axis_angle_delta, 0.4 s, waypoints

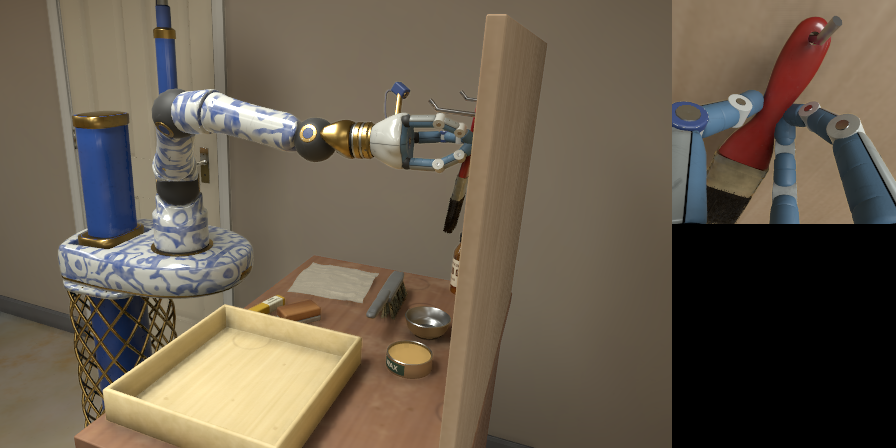R 788 -292 462, 100 -3 7, -3 -100 0, 11, tips 0 -27 146, 4 5 146, -5 4 145. Camera 849 -1121 584, -29 91 -31, 95 32 3

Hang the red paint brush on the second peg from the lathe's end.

position: 0.0 0.0 0.0; rotation: -0.73 0.57 -0.39 0.1; gripper: 0.2; thumb: 0.0 -0.1 0.0; index: 0.0 0.0 0.1; middle: 0.0 0.0 0.1
